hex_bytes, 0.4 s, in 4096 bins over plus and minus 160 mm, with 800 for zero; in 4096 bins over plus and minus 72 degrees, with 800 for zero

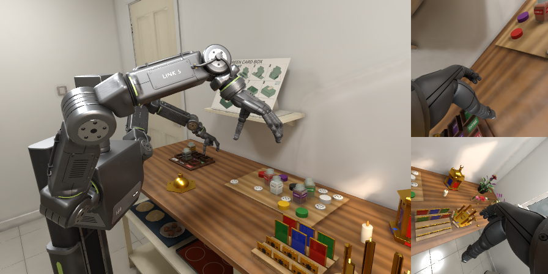R 114 192 625, 0 100 0, 97 0 -23, 81, tips 13 -10 103, 18 89 104, 3 90 105, -11 90 102, -24 88 86. L 4 508 1421, -1 100 0, -89 -1 -45, 70, tips 13 2 105, 20 -80 106, 6 -81 105, -8 -34 54, -18 -32 50. Base. Camera 1491, -1 29 96, 100 5 0

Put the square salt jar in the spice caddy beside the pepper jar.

800800800800800800000800800800800800800800800800800800800800800800C9068680A800800800213800800800800800800800800800800800800800800800800800800
